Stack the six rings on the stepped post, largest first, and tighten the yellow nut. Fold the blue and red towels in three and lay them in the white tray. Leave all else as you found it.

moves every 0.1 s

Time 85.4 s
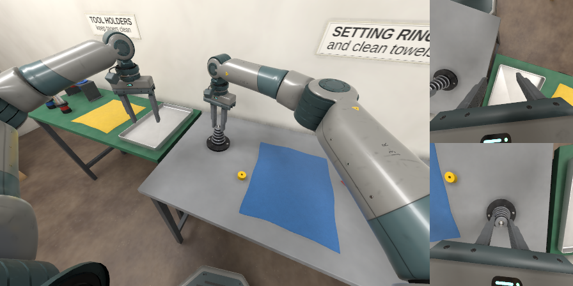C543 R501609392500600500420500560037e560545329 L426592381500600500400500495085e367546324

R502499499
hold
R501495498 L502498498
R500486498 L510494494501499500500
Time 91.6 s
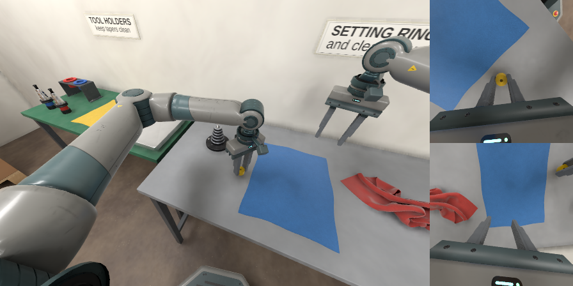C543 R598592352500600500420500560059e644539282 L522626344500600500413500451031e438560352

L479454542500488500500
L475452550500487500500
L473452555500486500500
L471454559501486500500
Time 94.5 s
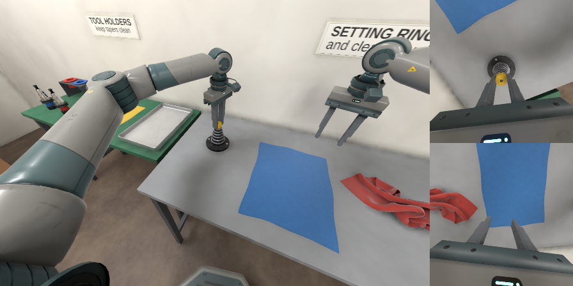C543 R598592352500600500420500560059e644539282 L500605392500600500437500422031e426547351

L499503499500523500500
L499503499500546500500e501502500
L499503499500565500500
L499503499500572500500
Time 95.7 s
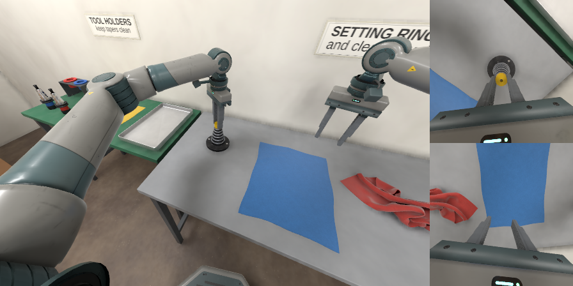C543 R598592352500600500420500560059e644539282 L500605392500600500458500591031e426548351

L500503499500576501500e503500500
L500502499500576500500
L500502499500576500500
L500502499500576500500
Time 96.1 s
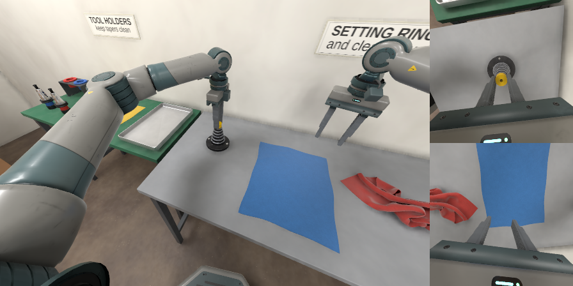C543 R598592352500600500420500560059e644539282 L500605392500600500548500588031e426548351

L500502499500576500500
L500502499500576501500e503501500
L500502498500576501500
L500502498500576501500
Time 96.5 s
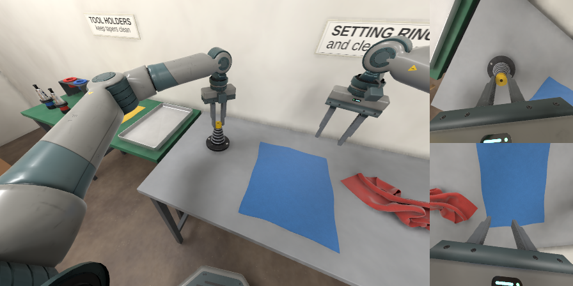C543 R598592352500600500420500560059e644539282 L500605392500600500594500534031e426548351

L499502498500576501500
L499502498500576501500e504503501
L499502498500576501500
L499502498500572501500
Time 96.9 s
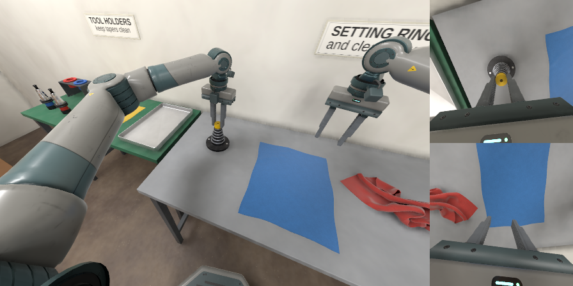C543 R598592352500600500420500560059e644539281 L500605392500600500583500445031e426549351

L499502498500553501500
hold
hold
hold
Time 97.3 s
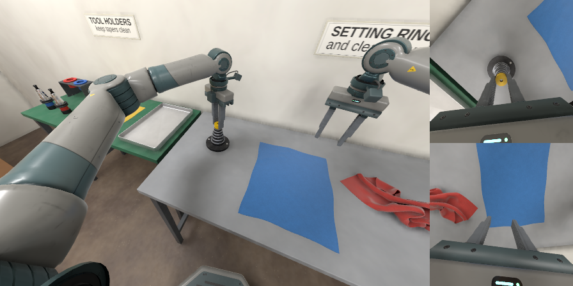C543 R598592352500600500420500560059e644539281 L500605392500600500559500419031e426550351

hold
hold
L499502499500501500516
hold
hold
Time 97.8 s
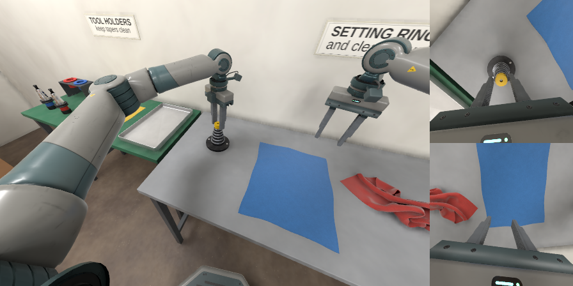C543 R598592352500600500420500560059e644539281 L500606392500600500558500419047e426550351

hold
L499499498501488500500e501496500
L499499498500467500500
L499499499500448500500
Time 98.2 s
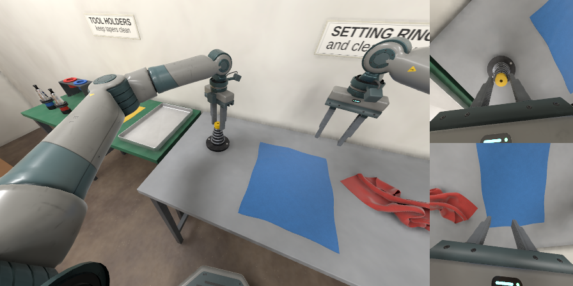C543 R598592352500600500420500560059e644539281 L500606391500600500567500426047e426549351

L499499499500436500500
L499499499500432500500
L499499499500430500500e502500500
L499499499500429500500
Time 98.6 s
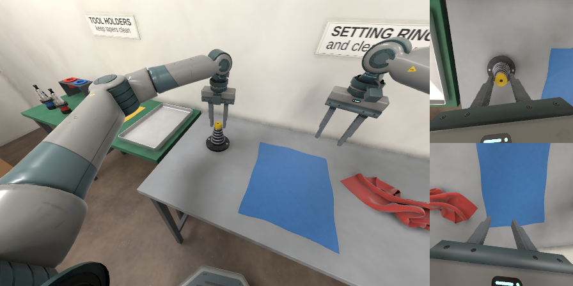C543 R598592352500600500420500560059e644539281 L500606391500600500599500489047e426550351

L499499499501429500500
L499499499501429500500e502499500
L499499499500429500500
L499499499500429500500
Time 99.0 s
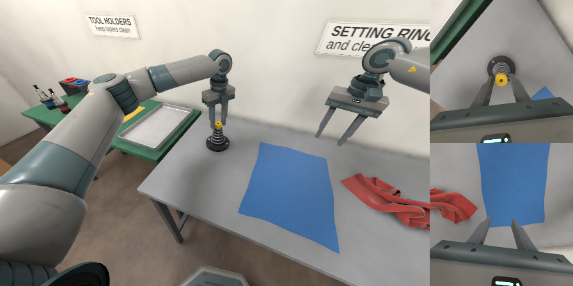C543 R598592352500600500420500560059e644539281 L500606391500600500584500554047e426549351

L499498499500429500500
L499499499500429500500e502500500
L499499499500429500500
L499499499501429500500
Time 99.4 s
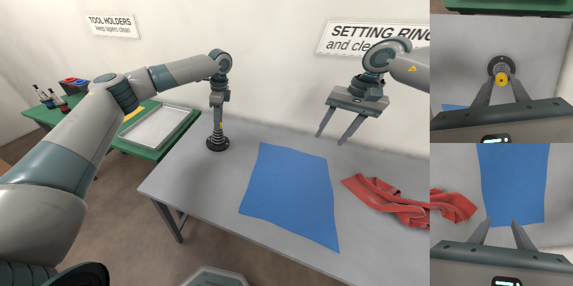C543 R598592352500600500420500560059e644539281 L500606391500600500511500599047e426549351

L499499499501429500500e502499500
L499499499501429500500
L499499499500429499500
L499499499500429499500e501500500
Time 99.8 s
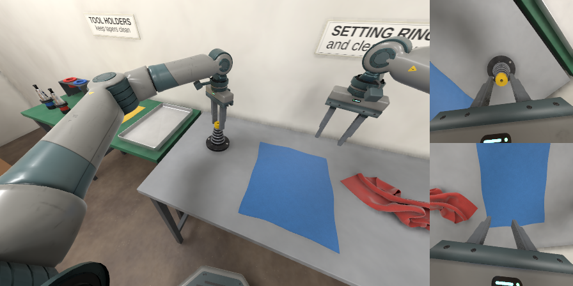C543 R598592352500600500420500560059e644539281 L500606391499600501437499578047e426548351

L499499499500429499500
L499499499500429500500
L499499499500429500500e503498500
L499500499500429500500
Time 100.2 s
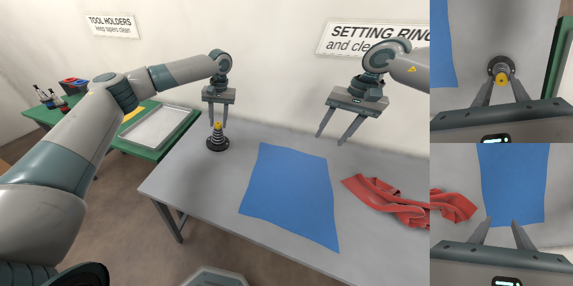C543 R598592352500600500420500560059e644539281 L500606391500600500401500511047e426548351

L499499499500429499500
L499499499500429499500
L499499499500429499500e501499500
L499499499500429500500
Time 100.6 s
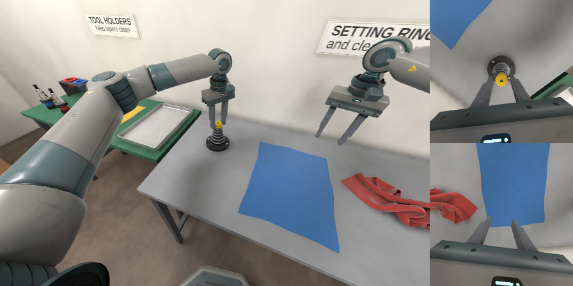C543 R598592352500600500420500560059e644539281 L500606392500600500416500445047e426548351

L499499499500429500500
L499498499500441500500
L499498499500462500500
L499497499
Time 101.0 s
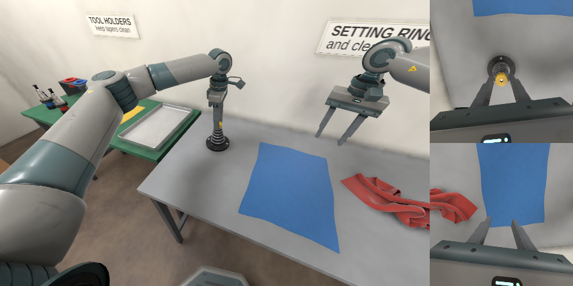C543 R598592352500600500420500560059e644539281 L500606392500600500478500402047e426547351

hold
hold
hold
L499499499501500500460
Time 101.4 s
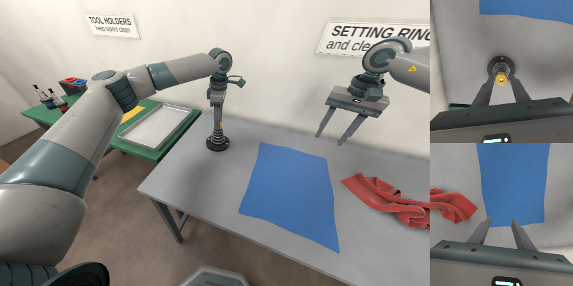C543 R598592352500600500420500560059e644539281 L500605392500600500484500401047e426547351

L499499499501500500460
L499499499500500500460
L499499499500500500490
L499499499500512500490
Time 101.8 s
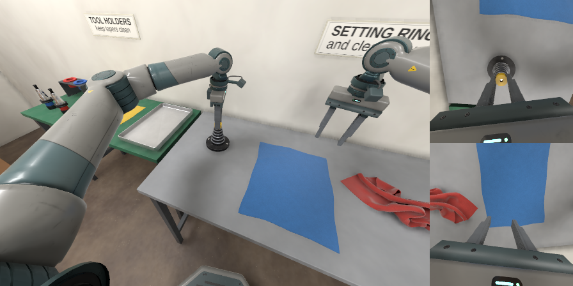C543 R598592352500600500420500560059e644539281 L500605392500600500484500401031e426547351

L499499499500533500490
L499499499500552500500e502499500
L499499499500564500500
L499499499500569500500
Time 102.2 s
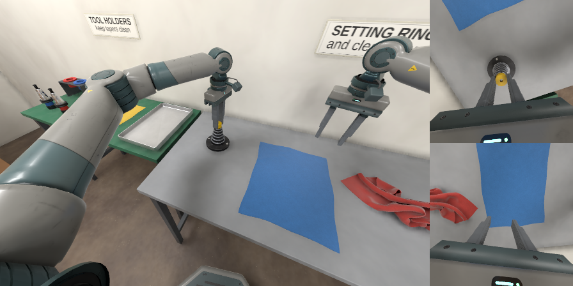C543 R598592352500600500420500560059e644539281 L500605392500600500435500424031e426547351

L499499499500571500500
L499499499500571500500
L499499499500571500500e503502501
L499499500500571500500
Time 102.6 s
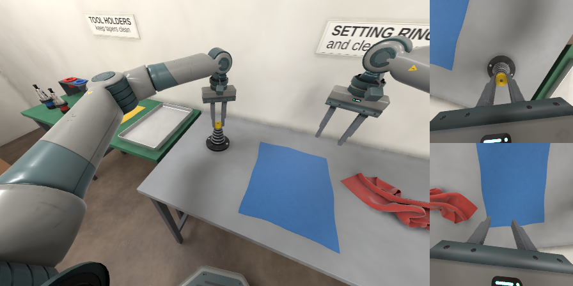C543 R598592352500600500420500560059e644539281 L500605391500600500400500493031e426548351

L499499500500571500500
L499499500500571500500e505500501
L499499500500571501500
L499499499500571501500
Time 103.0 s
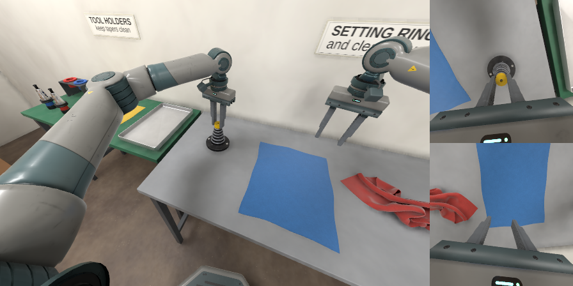C543 R598592352500600500420500560059e644539282 L500605392500600500418500558031e426548351

L500499499500571501500
L500499499500571500500e504501501
L500499499500572500500
L500499499500572500500
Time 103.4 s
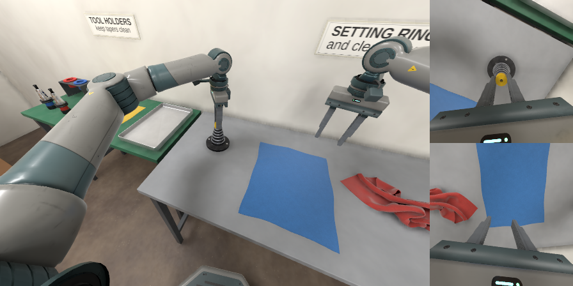C543 R598592352500600500420500560059e644539281 L500606392500600500493500600031e426549351

L500498499500572500500
L500498499500571500500e503499500
L500498499500571500500
L500498499500571500500
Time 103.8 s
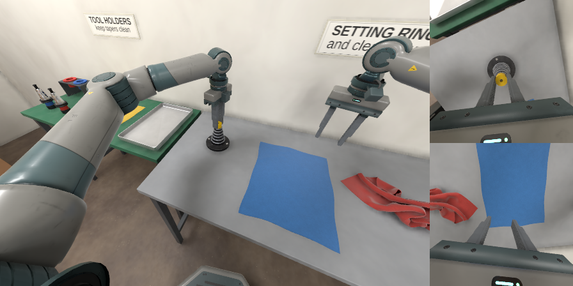C543 R598592352500600500420500560059e644539281 L500605392500600500566500575031e426548351

L500498499500571500500
L500498498500571500500e504502501
L500498498500571501500
L499498498500572501500
